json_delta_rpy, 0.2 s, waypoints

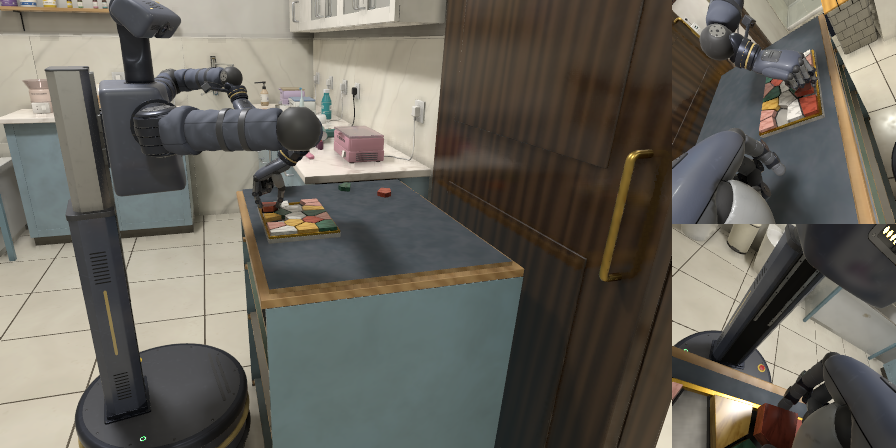R 340 -128 900, -1 1 -100, -90 43 1, 22, tips 15 19 124, 15 67 125, 7 45 62, -10 42 56, -22 41 51. L 360 165 1024, 0 0 -100, -22 97 0, 40, tips 15 -9 125, 15 -85 126, 7 -44 74, -10 -41 66, -21 -39 60. Base. Camera -26 -1372 1334, 40 84 -36, 91 -42 1

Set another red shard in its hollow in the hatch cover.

{"right": {"position": {"x": -3.4, "y": -0.1, "z": -8.0}, "rotation": {"roll": -0.3, "pitch": -6.3, "yaw": 0.0}, "grip": 0.07, "thumb": {"thumb_x": 0.9, "thumb_y": 11.6, "thumb_z": -1.9}, "index": {"index_x": 1.7, "index_y": -11.8, "index_z": -3.0}, "middle": {"middle_x": 0.0, "middle_y": 0.0, "middle_z": -0.1}, "ring": {"ring_x": -0.5, "ring_y": -0.5, "ring_z": 0.5}, "little": {"little_x": 0.4, "little_y": 0.0, "little_z": -0.1}}, "left": {"position": {"x": -0.3, "y": 0.0, "z": 0.1}, "grip": 0.42, "thumb": {"thumb_x": 0.0, "thumb_y": 0.6, "thumb_z": 0.0}, "index": {"index_x": 0.0, "index_y": -0.2, "index_z": 0.0}, "middle": {"middle_x": 0.0, "middle_y": 0.0, "middle_z": 0.1}, "ring": {"ring_x": -0.1, "ring_y": 0.0, "ring_z": -0.3}, "little": {"little_x": 0.4, "little_y": -0.2, "little_z": -0.3}}}
